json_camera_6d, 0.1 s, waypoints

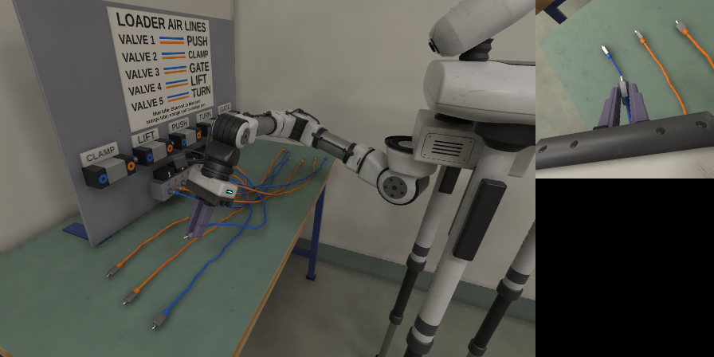R -156 109 600, -35 93 5, -73 -31 61, 14. Base. Camera 503, 2 -90 -44
{"arm": {"position": [-0.156, 0.109, 0.600], "rotation": [-0.585, -0.183, -0.790, -0.729, -0.308, 0.611], "gripper": 0.014}, "base": [0.000, 0.000, 0.000]}

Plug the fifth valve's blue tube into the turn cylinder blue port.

{"arm": {"position": [-0.159, 0.031, 0.621], "rotation": [-0.695, -0.231, -0.681, -0.588, -0.363, 0.723], "gripper": 0.000}, "base": [0.000, 0.000, 0.000]}
